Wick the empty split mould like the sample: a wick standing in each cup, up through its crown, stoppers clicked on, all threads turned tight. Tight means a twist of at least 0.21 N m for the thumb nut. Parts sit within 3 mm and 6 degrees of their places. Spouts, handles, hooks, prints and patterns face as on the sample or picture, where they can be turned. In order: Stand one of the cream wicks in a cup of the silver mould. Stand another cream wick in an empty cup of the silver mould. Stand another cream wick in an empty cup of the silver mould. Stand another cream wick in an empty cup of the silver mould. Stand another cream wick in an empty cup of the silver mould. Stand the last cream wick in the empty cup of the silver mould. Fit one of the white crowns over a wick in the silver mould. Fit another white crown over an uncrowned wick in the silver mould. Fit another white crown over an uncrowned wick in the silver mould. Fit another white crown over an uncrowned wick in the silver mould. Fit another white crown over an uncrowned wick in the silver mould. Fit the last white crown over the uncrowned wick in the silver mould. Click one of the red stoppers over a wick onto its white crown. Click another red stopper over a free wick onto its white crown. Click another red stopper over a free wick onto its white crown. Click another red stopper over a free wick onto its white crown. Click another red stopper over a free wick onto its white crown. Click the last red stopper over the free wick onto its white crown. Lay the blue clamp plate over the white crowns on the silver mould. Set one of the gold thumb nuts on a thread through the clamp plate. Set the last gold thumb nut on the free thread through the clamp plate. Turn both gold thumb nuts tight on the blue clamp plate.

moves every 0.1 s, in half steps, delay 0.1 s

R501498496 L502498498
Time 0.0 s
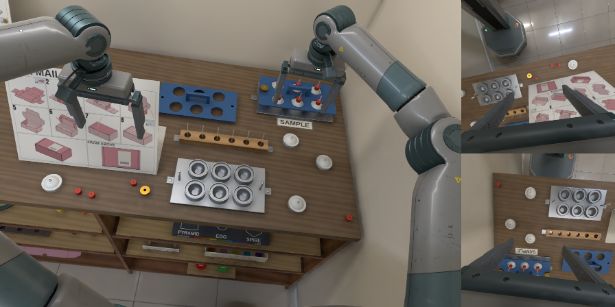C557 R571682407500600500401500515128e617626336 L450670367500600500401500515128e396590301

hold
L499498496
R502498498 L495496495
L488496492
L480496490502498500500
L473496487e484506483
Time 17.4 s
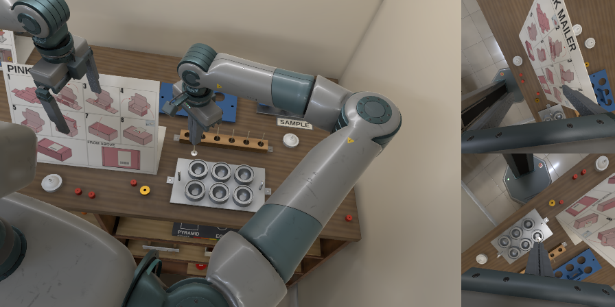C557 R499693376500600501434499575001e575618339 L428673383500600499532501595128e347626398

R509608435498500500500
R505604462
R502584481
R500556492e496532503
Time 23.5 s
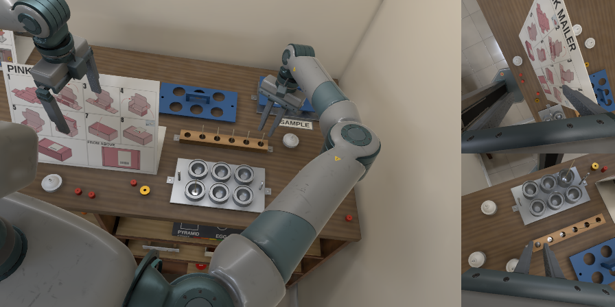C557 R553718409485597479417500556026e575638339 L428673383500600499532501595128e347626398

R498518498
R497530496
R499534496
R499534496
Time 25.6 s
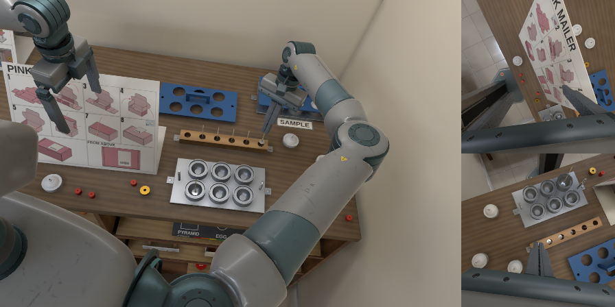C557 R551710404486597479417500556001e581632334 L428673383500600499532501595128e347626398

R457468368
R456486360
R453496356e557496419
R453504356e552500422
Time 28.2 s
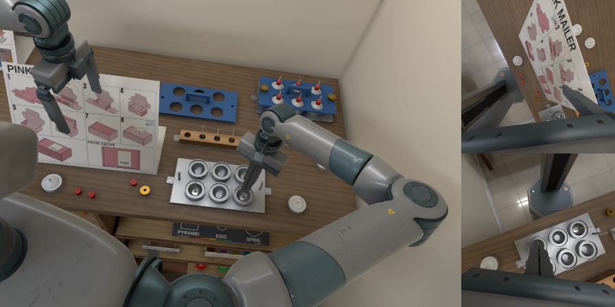C557 R537724359485597479417500556013e598639309 L428673383500600499532501595128e347626398

hold
R500496498
R500486498
R498470498
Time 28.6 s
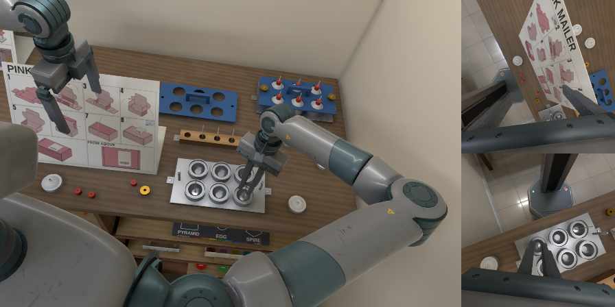C557 R537724359485597478417500556018e598639309 L428673383500600499532501595128e347626398

R496446503
R492428510500502500500e496464511
R478424533500510500500e486458531
R461432559500518500508
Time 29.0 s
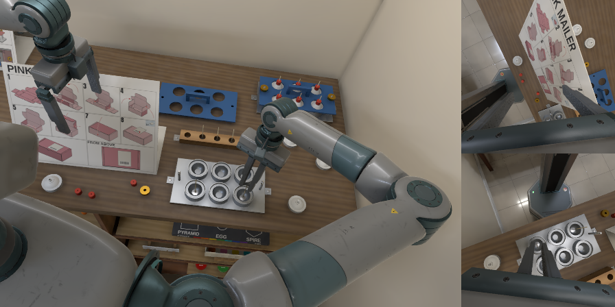C557 R536716360485597479417500556018e598634310 L428673383500600499532501595128e347626398

R442452587500526500500
R429470606500530500500
R423486615500532500500
R421494618500534500500
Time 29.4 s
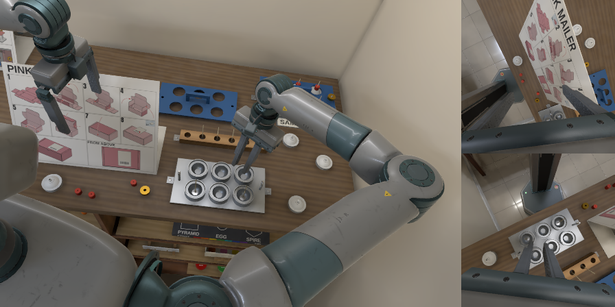C557 R528708374483597480426500567026e590631323 L428673383500600499532501595128e348626398

R422498620502534500500
R422500620502534500500
R420504620502534500500e412506589
R423510617502534500500
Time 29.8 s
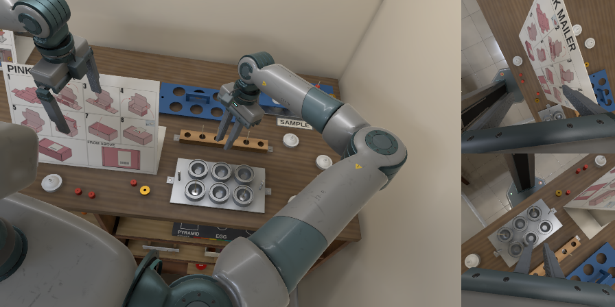C557 R516708393479596484439501579026e578633337 L428673383500600499532500595128e348626398

R430526608502532500500
R441542591502528500500
R462548563
R480546535502510500500
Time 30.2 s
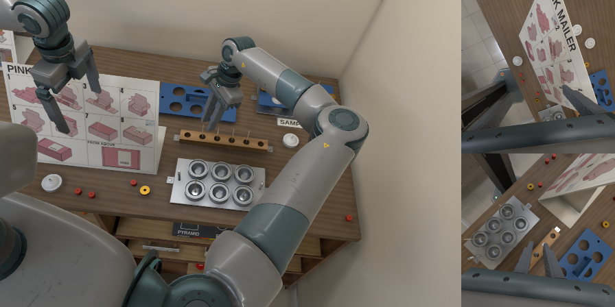C557 R505713410477596487453501588026e565636348 L428673383500600499532500595128e348626398

R493530514
R498516502
hold
hold
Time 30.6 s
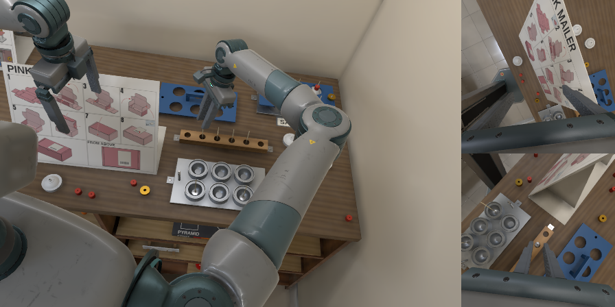C557 R503717413477597488456501590026e563638349 L428673383500600499532500595128e347626398

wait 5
R501498496
hold
hold
R502498498
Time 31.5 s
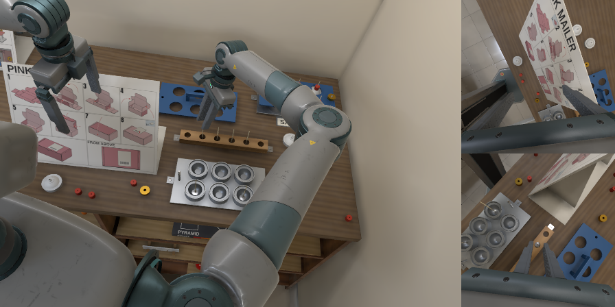C557 R503718413477597488456500590026e563638349 L428673383500600499532501595128e347626398

hold
R502498498
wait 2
R502508498
R502518498
R501528496
R500534498
R500532498
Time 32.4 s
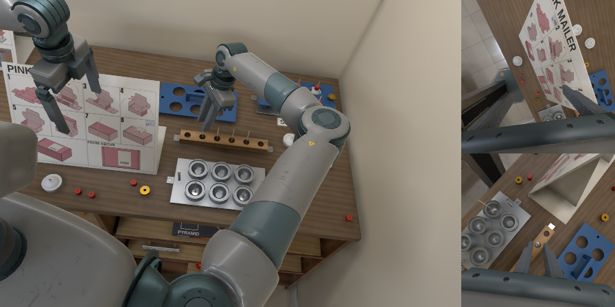C557 R503721413477597488456500590026e563641349 L428673383500600499532500595128e347626398

R499528496
R501518496
hold
hold
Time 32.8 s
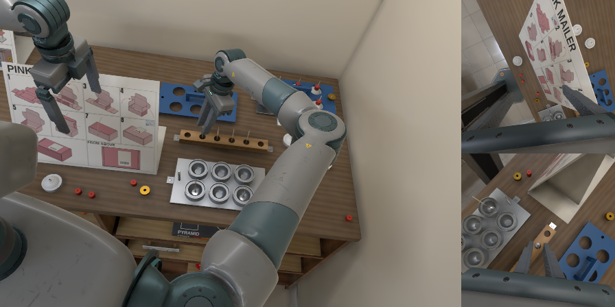C557 R503725413477597488456501590026e562643349 L428673383500600499532501595128e347626398

hold
R502498498502500500474
hold
hold
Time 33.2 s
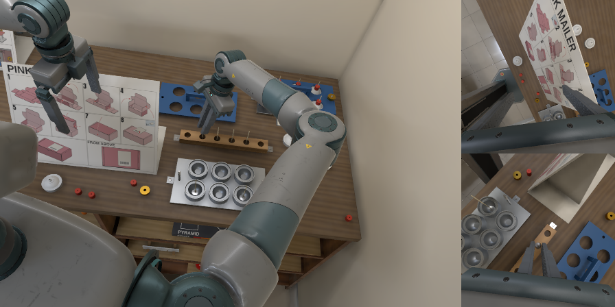C557 R503726413477597488456500590004e562643349 L428673383500600499532500595128e347626398

hold
R500490498
R500478498
R501452494
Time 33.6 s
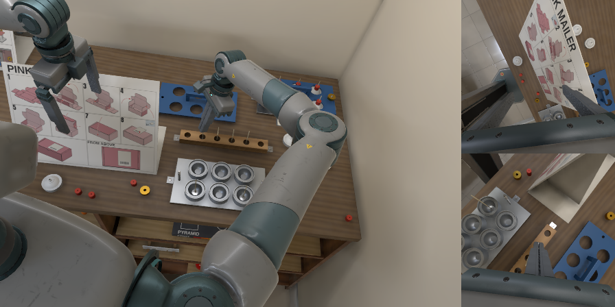C557 R503725413477597489456500590001e562642349 L428673383500600499532501595128e347626398

R502420487
R508402468
R518400437e552440465 Le504502501
R528418405e573448445
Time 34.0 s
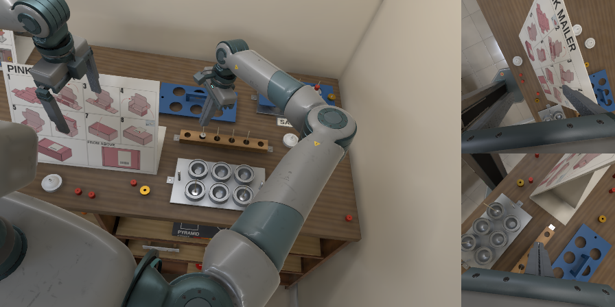C557 R504714411477597489456500590001e565637348 L428673383500600499532501595128e347626398

R537444378e587464426
R540470362e591482415
R542486353e591490404
R542496351e586496401
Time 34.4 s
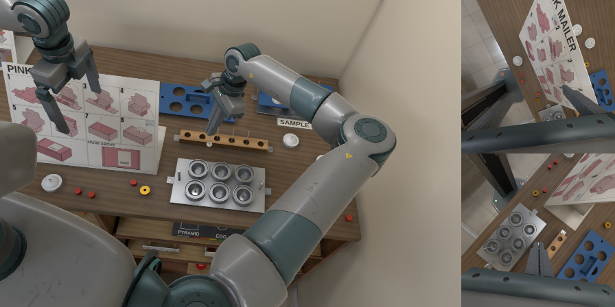C557 R509705393477597490456499590001e578630337 L428673383500600499532501595128e347626398

R542504351e578502401
R537520360e569510407
R533540377
R524552405
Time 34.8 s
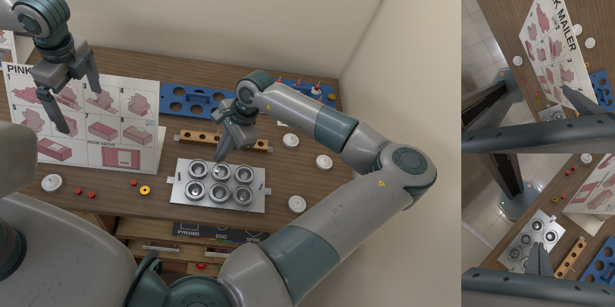C557 R516707368477597490456499590001e593630318 L428673382500600499532501595128e347627398

R515552442
R506542470
R502526487498500500500
hold
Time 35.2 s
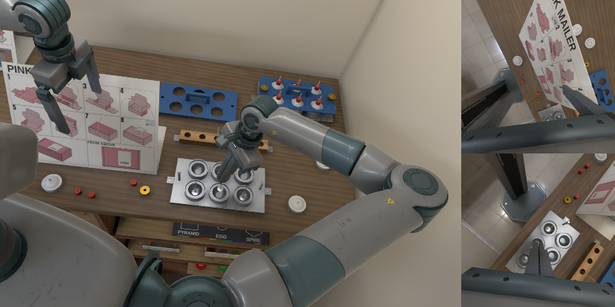C557 R518715361477597489456500590001e596634313 L428673383500600499532501595128e347627398

hold
hold
hold
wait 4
R498498500
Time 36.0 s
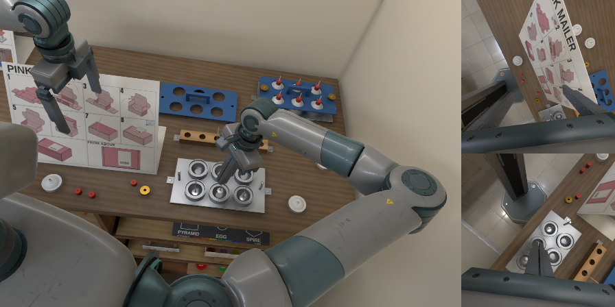C557 R518715361477597488456500590001e596635313 L428673383500600499532501595128e348626398

hold
hold
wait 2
R500510498
R500524498
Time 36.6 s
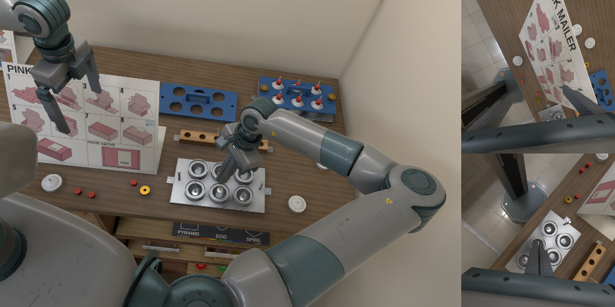C557 R518715361477597489456500590001e596635313 L428673383500600499532501595128e347626398

R500538498
R500542498
R500538498
R498528498
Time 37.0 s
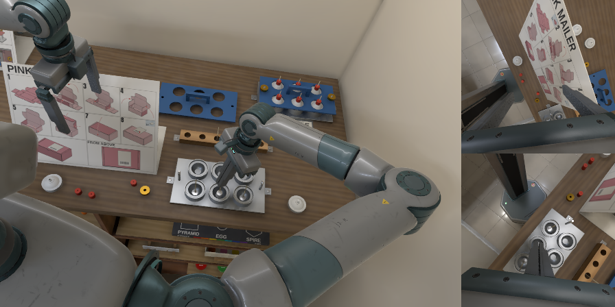C557 R518721361477597488456500590001e596637314 L428673383500600499532501595128e347626398

R498516498
R497508496500500500517
R499502496
hold
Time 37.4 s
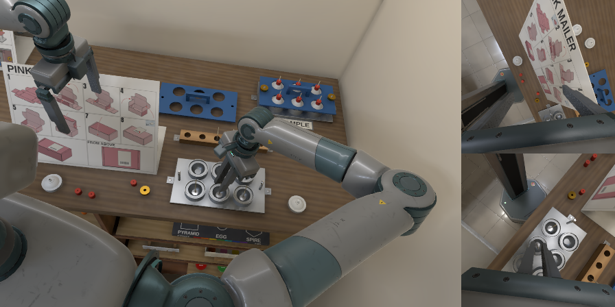C557 R518724361477597488456500590018e595640314 L428673383500600499532500595128e347626398

hold
R500496498
R500486498
R500470498
R500446502e502464502
R504426511502498498508
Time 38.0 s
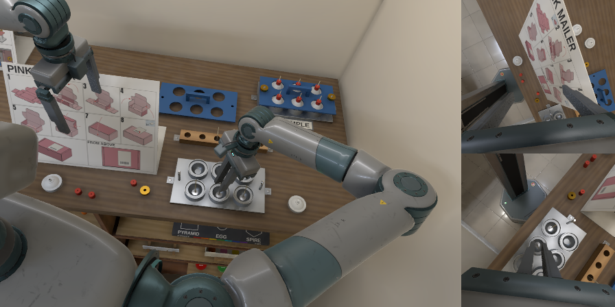C557 R518721361477597488456500590018e596638314 L428673383500600499532501595128e347627398

R518422539505494495500
R534434569506490491500
R548456598507486486500
R556476619509482484500
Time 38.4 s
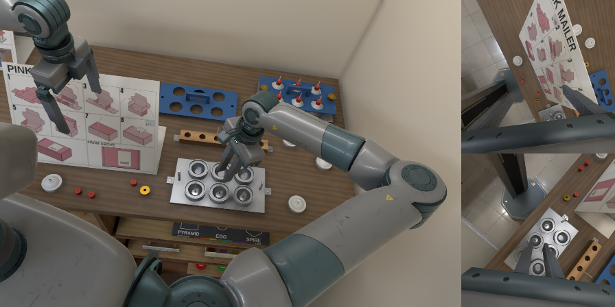C557 R520711366479597490454499589026e595632315 L428673382500600499532500595128e347627398

R560490629509480482500
R563498634511480482500e454488564
R563504634513480481500e448488567
R563510632515480481500e448498565
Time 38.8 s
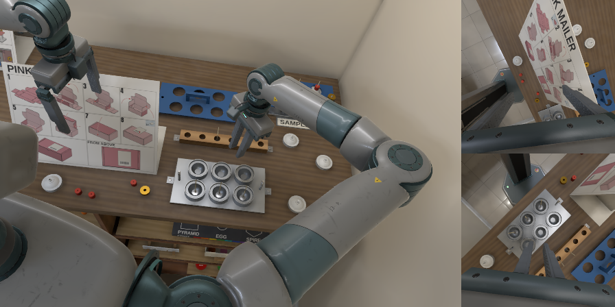C557 R531709389489599493444500583026e587629327 L428673383500600499532501595128e348626398

R558528619513480483500e449514561
R551542604511484485500e453522552
R536552570508488490500e465530538 Le502508502
R520546541
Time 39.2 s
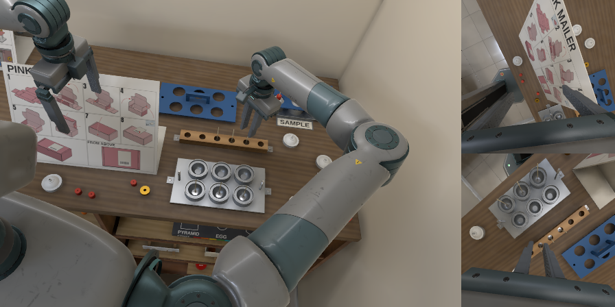C557 R539712405497600497437500577026e581630334 L428673383500600499532500595128e348626398

R509532516505496497500
hold
hold
hold
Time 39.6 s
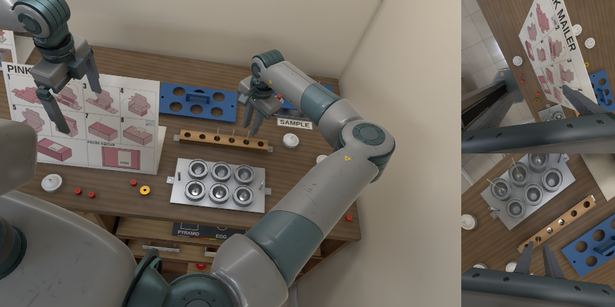C557 R541718411500600500434500575026e579633336 L428673383500600499532500595128e348627398

hold
hold
R500498498
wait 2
R500508498
R500518498
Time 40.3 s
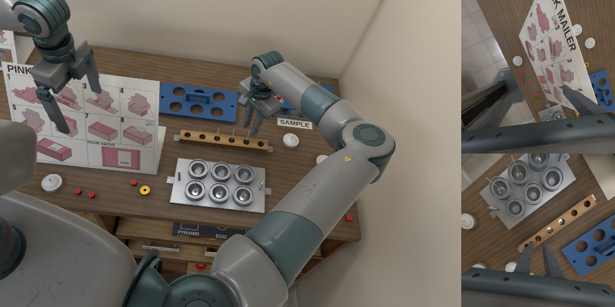C557 R541719411500600500434500575026e579633336 L428673383500600499532501595128e348627398

R500530498
R500534498
R500532498
R500526498
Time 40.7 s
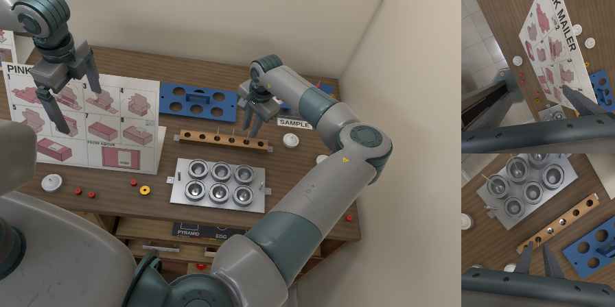C557 R541723411500600500434500575026e579635336 L428673383500600499532500595128e348627398

R500516498
hold
hold
R499500496
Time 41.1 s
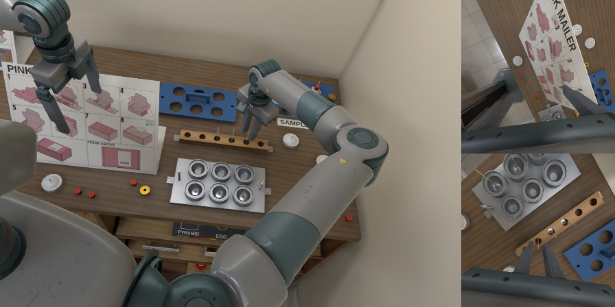C557 R541726411500600500434500575026e578637336 L428673383500600499532501595128e348627398

R499500496500500500474
hold
hold
hold
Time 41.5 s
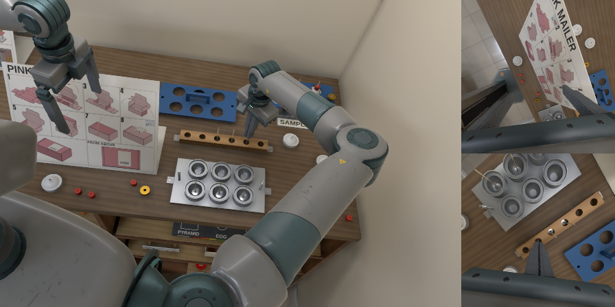C557 R541726411500600500434500575001e578638336 L428673383500600499532500595128e348627398

R500492498
R500480498
R499458496
R501428494
R498408478
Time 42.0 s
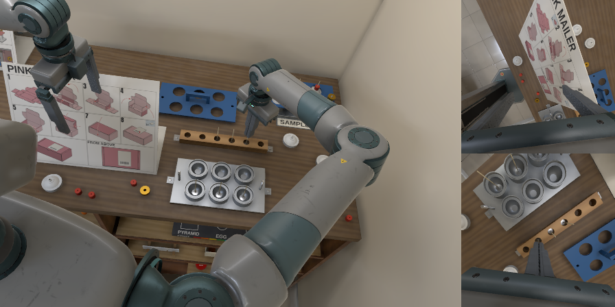C557 R541723411500600500434500575001e579635336 L428673383500600499532501595128e348627398

R497396454
R493408424
R494428397
R492458379e552468433
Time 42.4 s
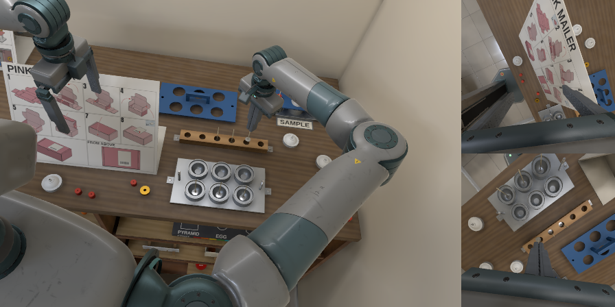C557 R541708404500600501434499575001e585627329 L428673383500600499532501595128e348627398

R490488369e555484426 Le502500500
R490518380
R491546404
R493560434
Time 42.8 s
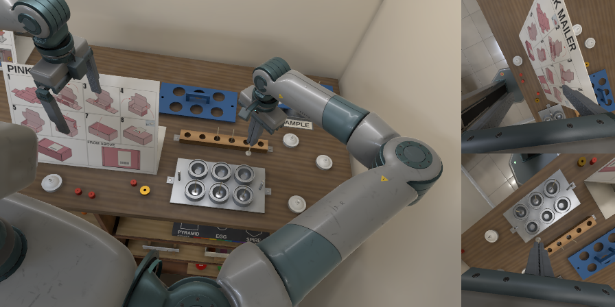C557 R539706387500600501434499575001e592625320 L428673382500600499532501595128e348627398

R495558464
R497542484
R498524492
hold
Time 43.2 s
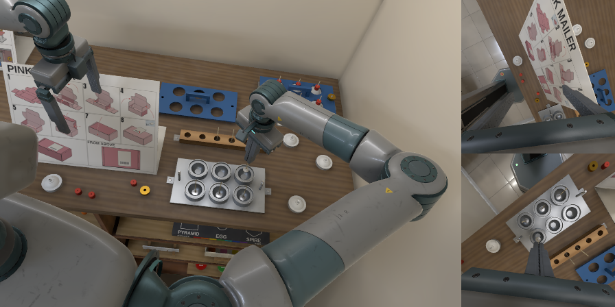C557 R539715379500600500434500575001e594630317 L428673383500600499532501595128e348627398

R499502496
hold
hold
hold
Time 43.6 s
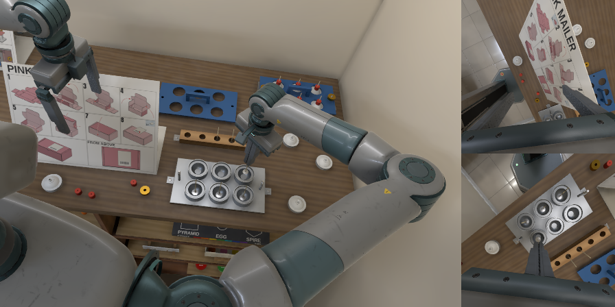C557 R539716379500600500434500575001e594630317 L428673383500600499532500595128e348627398

hold
R500510498
R500524498
R500536498
R500542498
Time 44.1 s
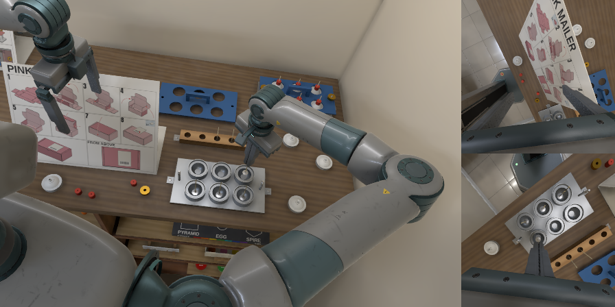C557 R539719379500600500434500575001e594632317 L428673383500600499532500595128e348627398

R500538498
R498528498
R498516498
R498506498500500500517
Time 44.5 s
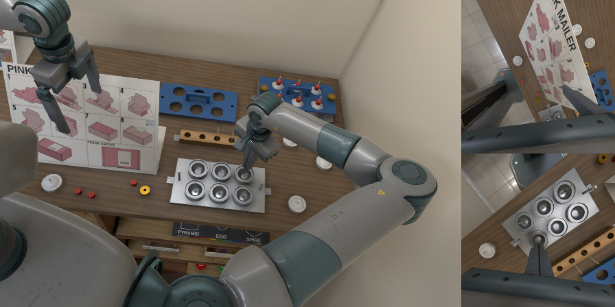C557 R539724379500600500434500575001e594635317 L428673383500600499532501595128e348627398

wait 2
R500498498
R500496498
R500484498
R500466498
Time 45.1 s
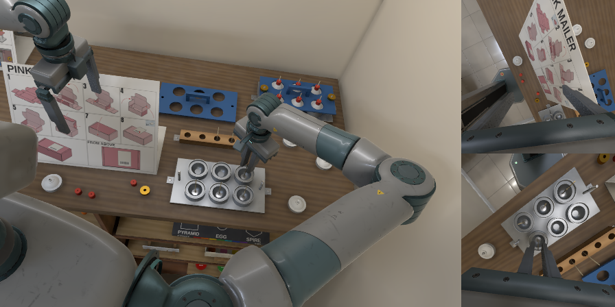C557 R539724379500600500434500575018e594635317 L428673383500600499532501595128e348627398

R496436503500502500500
R490410510498504502508
R474402534495508505500e476450535
R453410562492514510500e457456562
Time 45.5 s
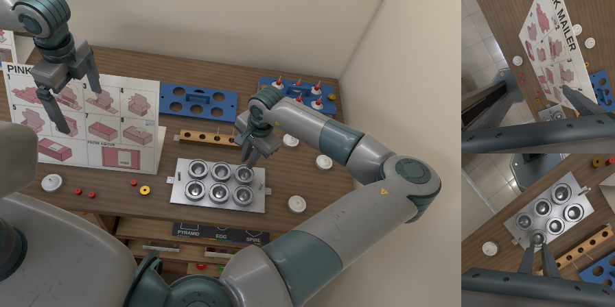C557 R538715380499600500435500576026e593629318 L428673383500600499532501595128e348627398

R434436591487520517500
R422462609485524519500
R415490617484526524500
R415512617486528523500
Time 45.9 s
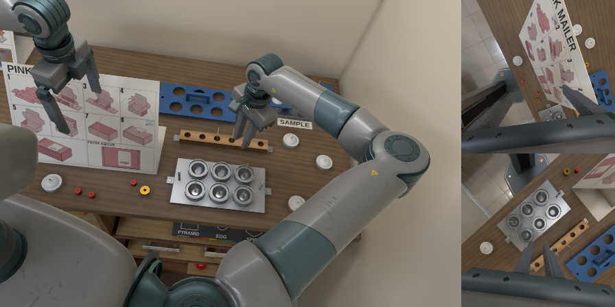C557 R530705392492600494442500581026e586626328 L428673383500600499532500595128e348627398

R426540600490524520500
R440564579493520516500
R463570550
R481560526499506506500
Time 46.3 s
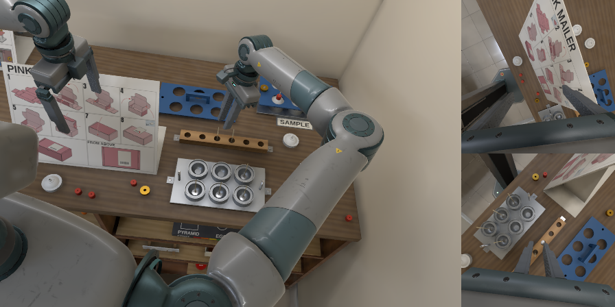C557 R518710409480597488453501588026e573633342 L428673383500600499532500595128e348627398

R494538509
R498520500
hold
hold
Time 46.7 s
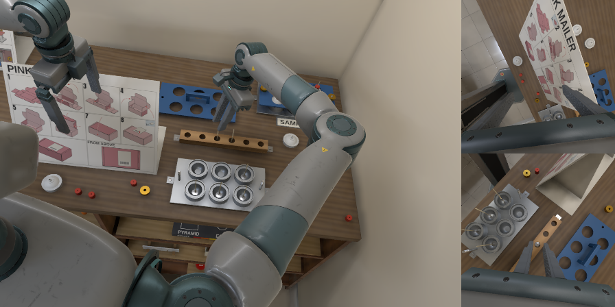C557 R515718412477596488456500590026e569639345 L428673383500600499532500595128e348627398

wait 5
R501496496
hold
hold
R502498498
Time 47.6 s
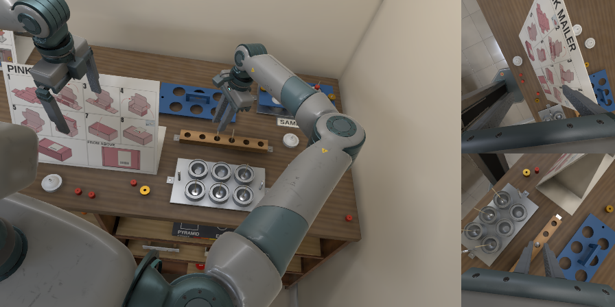C557 R515718412477597488456500590026e569639345 L428673383500600499532501595128e348627398

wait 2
R502508498
R502518498
R501528496
R499534496
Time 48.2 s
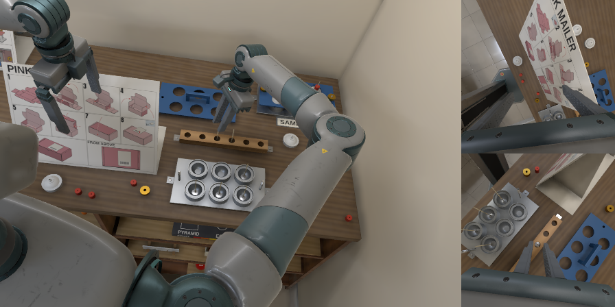C557 R516720412477597488456500590026e569640345 L428673383500600499532500595128e348627398

R499532496
R499528496
R500518498
hold
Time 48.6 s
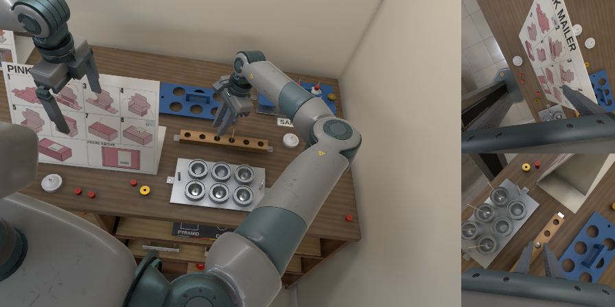C557 R516724412477597488456500590026e569642345 L428673383500600499532501595128e348627398

hold
hold
R500498498500502500474
hold
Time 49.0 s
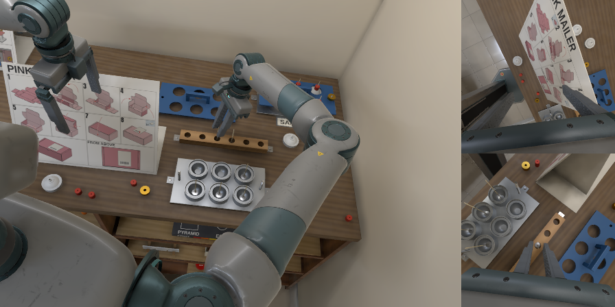C557 R516726412477597488456500590025e568643345 L428673383500600499532500595128e348627398

hold
hold
R501496496
R501486496e497486505
